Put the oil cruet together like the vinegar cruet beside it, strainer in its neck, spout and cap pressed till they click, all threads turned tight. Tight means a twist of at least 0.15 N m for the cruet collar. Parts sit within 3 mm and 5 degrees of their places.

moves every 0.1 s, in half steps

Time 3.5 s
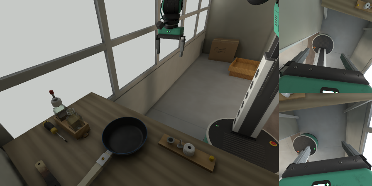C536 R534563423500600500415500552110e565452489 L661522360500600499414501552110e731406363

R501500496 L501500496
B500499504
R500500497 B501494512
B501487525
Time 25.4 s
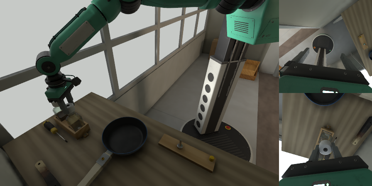C536 R416597363500600501492501400040e489497400 L662522355501600500402501481110e710406405

R506486503
hold
hold
hold
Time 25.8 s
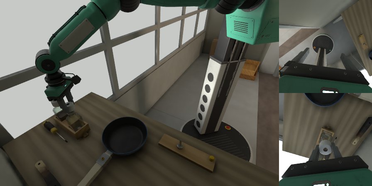C536 R416596364500600500492500400040e489495401 L662522355501600500402501481110e711406405

hold
hold
R501502504
R501504504
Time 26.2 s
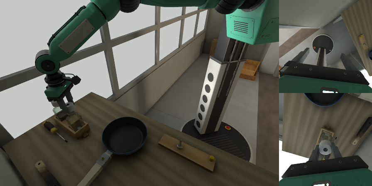C536 R416596364500600500493500400040e489496401 L662522355501600500402501481110e710406405

hold
hold
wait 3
R504496504
hold
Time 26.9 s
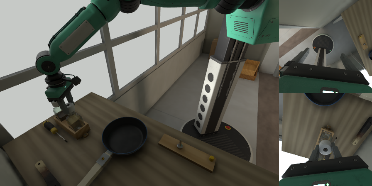C536 R416597364500600500493500400040e489496401 L662522355501600500402501481110e710406405

hold
hold
R501498501
hold
R501502501
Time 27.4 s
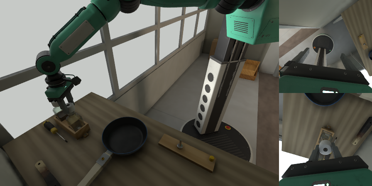C536 R416597364500600500493500400040e489496401 L662522355501600500402501481110e710406405

R503504503
R503508503
R503510503
R504512501
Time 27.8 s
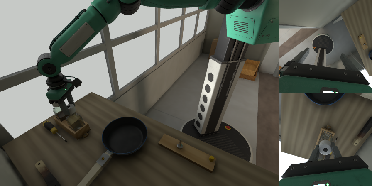C536 R416600364500600500493500400040e489498399 L662522355501600500402501481110e710406405

R504510501
R503504503
R503504503
hold
hold
